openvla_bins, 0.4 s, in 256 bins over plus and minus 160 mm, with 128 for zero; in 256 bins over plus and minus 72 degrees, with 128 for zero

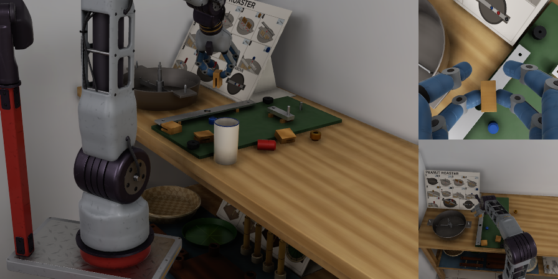R 26 -192 1821, 14 61 78, 96 10 -25, 34, tips 18 -25 146, 18 25 147, -18 14 144, -18 -14 143. Camera 656, 2 -92 -38

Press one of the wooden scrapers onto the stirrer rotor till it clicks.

60 106 173 129 83 109 70 128 128 128 128 128 128 128 128 128 128 128 128
